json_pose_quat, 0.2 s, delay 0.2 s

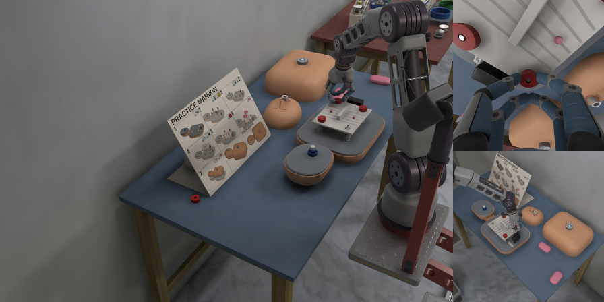R 718 -393 122, 12 -16 -98, 78 62 -1, 22, tips 19 -18 146, 18 19 147, -18 5 142, -18 -5 142. Base. Camera 129 1196 1108, 47 -65 -60, -83 -55 -5
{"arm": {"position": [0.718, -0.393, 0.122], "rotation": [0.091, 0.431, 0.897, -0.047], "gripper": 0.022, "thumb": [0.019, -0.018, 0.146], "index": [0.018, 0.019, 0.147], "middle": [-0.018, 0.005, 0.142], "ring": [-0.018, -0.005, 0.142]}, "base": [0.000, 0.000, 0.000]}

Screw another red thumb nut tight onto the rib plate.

{"arm": {"position": [0.708, -0.397, 0.121], "rotation": [0.067, 0.762, 0.640, -0.079], "gripper": 0.007, "thumb": [0.018, 0.005, 0.136], "index": [0.018, -0.015, 0.130], "middle": [-0.018, -0.013, 0.132], "ring": [-0.018, 0.012, 0.132]}}
